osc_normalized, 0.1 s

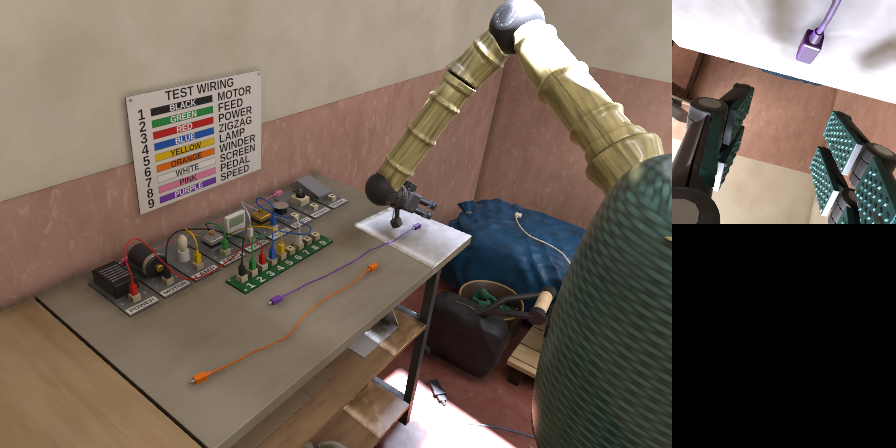R 594 -595 76, -24 -83 -50, 96 -28 0, 56. Base. Camera 238 750 773, 36 -79 -50, -89 -46 7

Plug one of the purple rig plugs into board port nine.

[0.002, 0.002, -0.039, 0.000, 0.000, 0.000, 0.53, 0.000, 0.000, 0.000]
